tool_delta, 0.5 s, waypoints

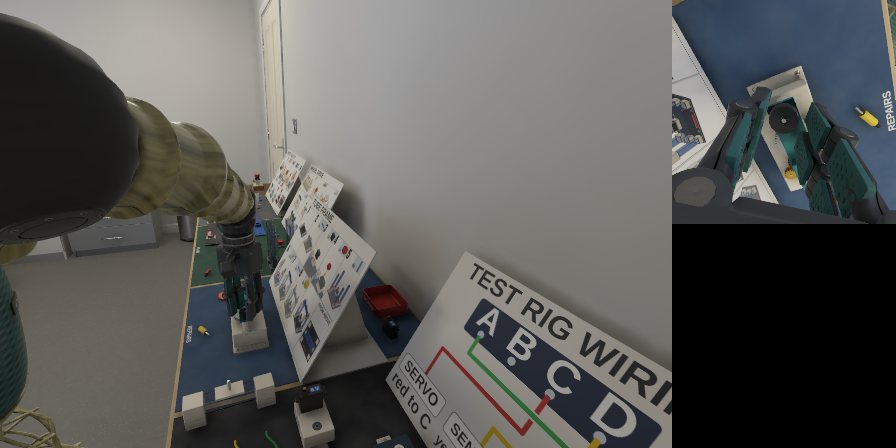R -197 420 632, 1 100 -1, -94 1 33, 34. Camera 520, 0 34 94, 100 -1 0

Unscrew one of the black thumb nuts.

R500501500499500546499
